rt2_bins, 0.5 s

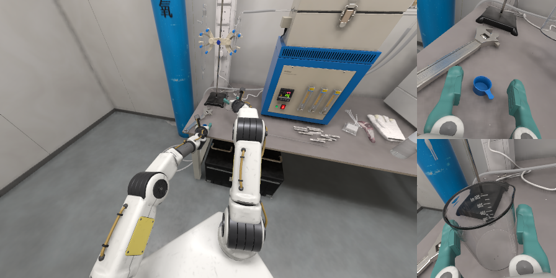R 629 -559 124, 94 -29 -18, -30 -95 0, 70. L 593 -345 37, 77 -59 -25, -61 -80 0, 56. Camera 14 -43 557, 62 -35 -70, -50 -87 0

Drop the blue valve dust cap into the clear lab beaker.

0 128 128 128 128 128 128 40 136 123 118 128 128 127 57
